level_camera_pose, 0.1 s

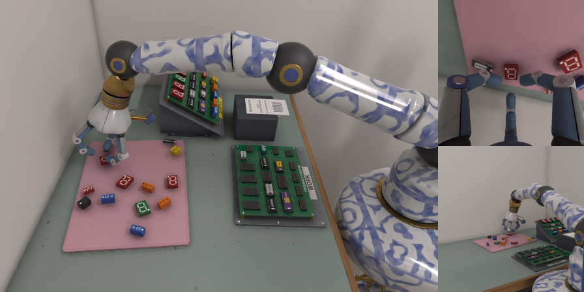R -246 561 639, -30 95 -7, -11 -11 -99, 33, tips 0 -25 132, 21 12 133, -21 12 133. Base. Camera 594, 4 63 78, 100 -6 0
R438640410470595493489489401033t500500500i500500500m500500500 B500500500

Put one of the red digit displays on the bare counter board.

R438643410470595493489489401033m501500500
